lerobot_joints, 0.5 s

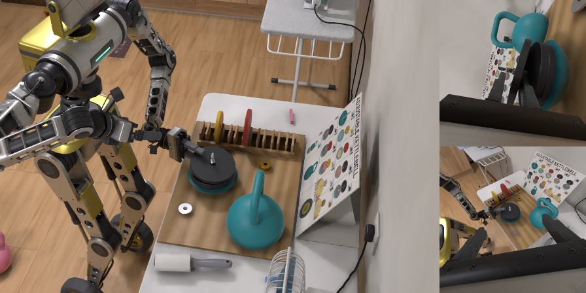R joints 64 90 -42 126 -48 62 -45, 353 -211 1185, 28 75 -60, 96 -24 13, 110. L joints 8 33 -76 100 -86 -63 23, 382 77 841, 98 -20 3, 3 0 -100, 29. Torso joints 456. Base. Camera 998 -1165 2204, -29 66 -69, 91 41 0
{"right_j1.pos": 64.2, "right_j2.pos": 90.3, "right_j3.pos": -42.0, "right_j4.pos": 125.9, "right_j5.pos": -47.7, "right_j6.pos": 62.2, "right_j7.pos": -44.6, "right_grip.pos": 100, "left_j1.pos": 7.7, "left_j2.pos": 32.8, "left_j3.pos": -75.6, "left_j4.pos": 99.7, "left_j5.pos": -86.3, "left_j6.pos": -62.9, "left_j7.pos": 23.3, "left_grip.pos": 26, "t1.pos": 456.3, "forward.pos": 0.0, "left.pos": 0.0, "turn_left.pos": 0.0}

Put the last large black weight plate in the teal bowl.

{"right_j1.pos": 64.0, "right_j2.pos": 90.3, "right_j3.pos": -42.2, "right_j4.pos": 125.9, "right_j5.pos": -47.7, "right_j6.pos": 62.0, "right_j7.pos": -44.9, "right_grip.pos": 100, "left_j1.pos": 4.2, "left_j2.pos": 46.9, "left_j3.pos": -75.7, "left_j4.pos": 117.3, "left_j5.pos": -78.2, "left_j6.pos": -63.0, "left_j7.pos": 19.5, "left_grip.pos": 33, "t1.pos": 457.6, "forward.pos": 0.0, "left.pos": 0.0, "turn_left.pos": 0.0}
